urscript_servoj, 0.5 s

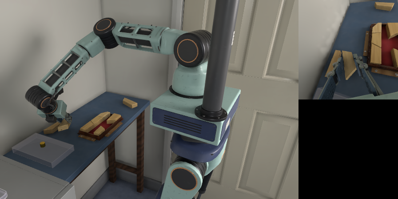R joints 6 85 55 86 69 -90 145, 592 97 75, 35 -60 -72, -86 -50 0, 33. Torso joints 448. Base. Camera -212 723 625, 44 -79 -42, -87 -50 2
servoj([0.1033, 1.4906, 0.9535, 1.5067, 1.2082, -1.5707, 2.5381])
rq_move(193)
set_torso([0.448])
set_base([0.000, 0.000, 0.0000])

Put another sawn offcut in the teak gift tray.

servoj([0.3264, 1.3239, 0.8652, 1.9467, 0.8839, -1.3228, 2.4040])
rq_move(214)
set_torso([0.447])
